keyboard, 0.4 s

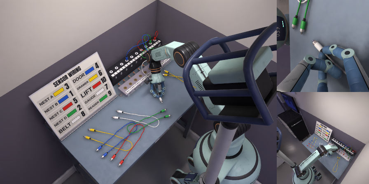R 137 1224 877, 17 76 -62, -19 65 74, 14, tips 0 28 100, 8 3 143, -8 3 143. Base. Camera 1240, 0 80 60, 100 0 0

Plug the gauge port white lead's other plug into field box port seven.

> r10 x14
